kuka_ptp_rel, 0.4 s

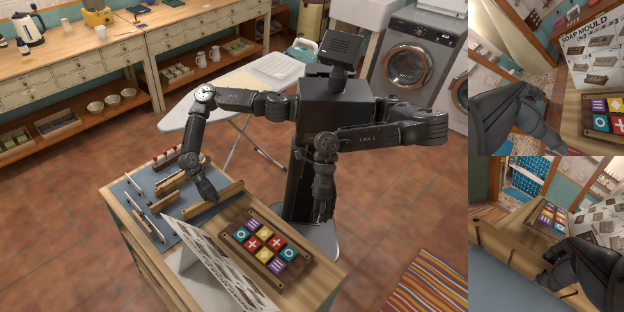R joints 97 113 -125 105 123 -51 -65, 276 -455 878, -14 16 -98, 77 63 0, 14, tips 12 25 104, 20 52 105, 5 52 105, -8 33 49, -18 33 45. L joints 118 5 -100 96 80 -80 93, 489 -91 1141, 0 0 -100, -100 0 0, 81, tips 13 10 103, 18 -89 104, 3 -90 105, -11 -90 102, -24 -88 86. Torso joints 752. Base. Camera 1101 -272 1936, -71 -8 -70, -9 100 -2

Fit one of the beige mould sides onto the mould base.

R: PTP_REL {A1 -0.18, A2 1.15, A3 2.47, A4 1.27, A5 -1.14, A6 -1.84, A7 1.89}
R: GRIP(0.0)
R: SET_ring({ring_x 0.1, ring_y 0.9, ring_z -1.6})
R: SET_little({little_x -0.3, little_y 1.0, little_z -0.6})
L: PTP_REL {A1 0.00, A2 0.11, A3 -0.01, A4 0.14, A5 -0.03, A6 0.02, A7 0.05}
